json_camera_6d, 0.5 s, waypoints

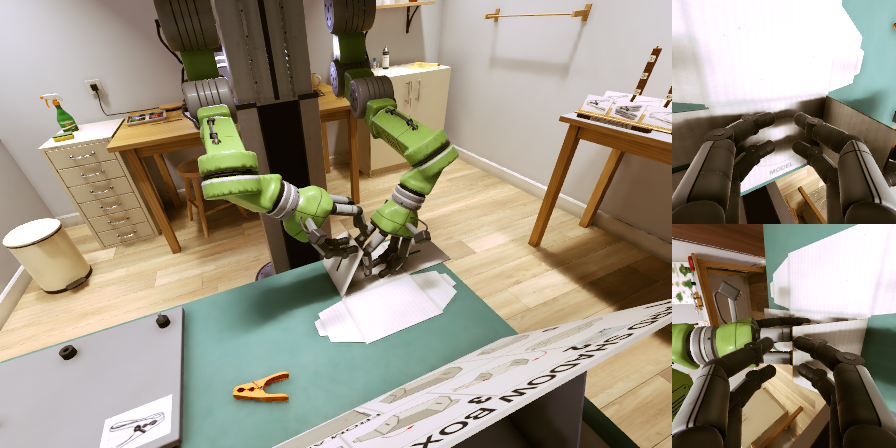R 34 21 587, 73 36 58, -57 79 24, 21, tips 18 -18 147, 18 19 147, -18 24 148, -18 -18 146. L 77 89 651, -38 85 37, -85 -16 -50, 19, tips 18 18 147, 18 -17 146, -18 -17 146, -18 18 147. Base. Camera 467, -7 -82 -56
{"right": {"position": [0.034, 0.021, 0.587], "rotation": [0.368, 0.506, -0.780, -0.570, 0.786, 0.241], "gripper": 0.021, "thumb": [0.018, -0.018, 0.147], "index": [0.018, 0.019, 0.147], "middle": [-0.018, 0.024, 0.148], "ring": [-0.018, -0.018, 0.146]}, "left": {"position": [0.077, 0.089, 0.651], "rotation": [0.363, 0.499, -0.787, -0.853, -0.163, -0.497], "gripper": 0.019, "thumb": [0.018, 0.018, 0.147], "index": [0.018, -0.017, 0.146], "middle": [-0.018, -0.017, 0.146], "ring": [-0.018, 0.018, 0.147]}, "base": [0.000, 0.000, 0.000]}

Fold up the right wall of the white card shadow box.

{"right": {"position": [0.034, 0.015, 0.581], "rotation": [0.367, 0.504, -0.782, -0.567, 0.787, 0.242], "gripper": 0.021, "thumb": [0.018, -0.018, 0.147], "index": [0.018, 0.019, 0.146], "middle": [-0.018, 0.017, 0.146], "ring": [-0.018, -0.018, 0.147]}, "left": {"position": [0.075, 0.093, 0.656], "rotation": [0.364, 0.504, -0.783, -0.849, -0.167, -0.501], "gripper": 0.023, "thumb": [0.018, 0.018, 0.147], "index": [0.018, -0.021, 0.148], "middle": [-0.018, -0.024, 0.148], "ring": [-0.018, 0.018, 0.147]}, "base": [0.000, 0.000, 0.000]}
